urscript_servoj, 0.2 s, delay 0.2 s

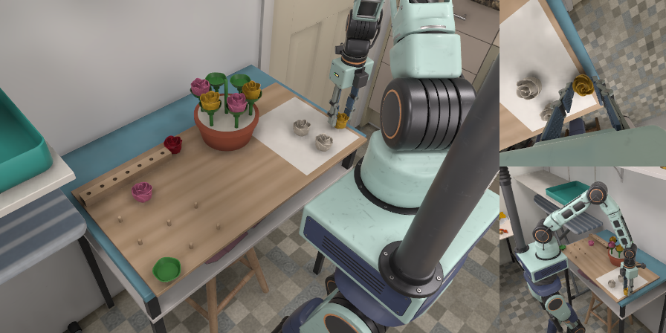R joints 40 49 -5 108 9 24 -39, 362 -323 826, -1 0 -100, -22 -98 0, 43. Torso joints 428. Base. Camera -146 531 1586, 50 -49 -72, -67 -74 3
servoj([0.6926, 0.8552, -0.0933, 1.8815, 0.1602, 0.4138, -0.6800])
rq_move(175)
set_torso([0.428])
set_base([0.000, 0.000, 0.0000])

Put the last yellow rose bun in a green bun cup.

servoj([0.6892, 0.8389, -0.0954, 1.8892, 0.1591, 0.4223, -0.6777])
rq_move(183)
